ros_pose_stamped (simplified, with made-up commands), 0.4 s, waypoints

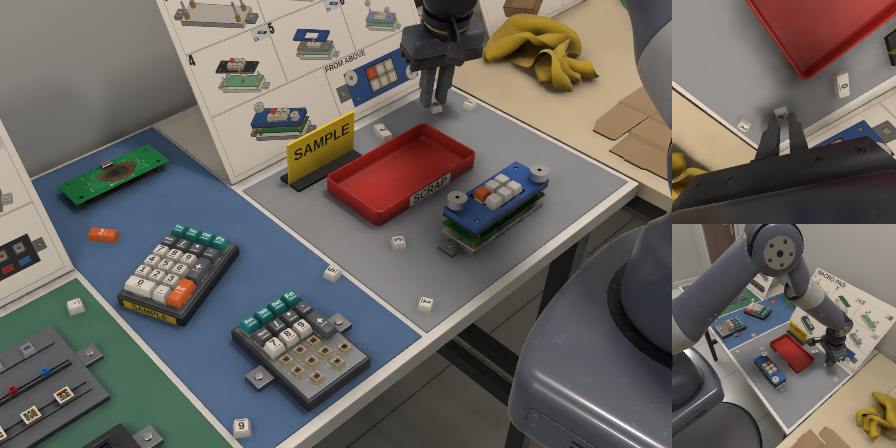R 545 -262 839, 10 -6 -99, 47 88 0, 15. Base. Camera -10 604 1477, 49 -57 -66, -76 -65 0
pose: {position: {x: 0.5453, y: -0.2621, z: 0.8390}, orientation: {x: 0.244, y: 0.968, z: -0.016, w: 0.058}}
gripper: {position: 0.0146}
base: {forward: 0.0000, left: 0.0000, turn_left: 0.000}

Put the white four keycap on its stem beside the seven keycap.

pose: {position: {x: 0.5227, y: -0.1869, z: 0.8690}, orientation: {x: 0.104, y: 0.993, z: -0.007, w: 0.059}}
gripper: {position: 0.0098}
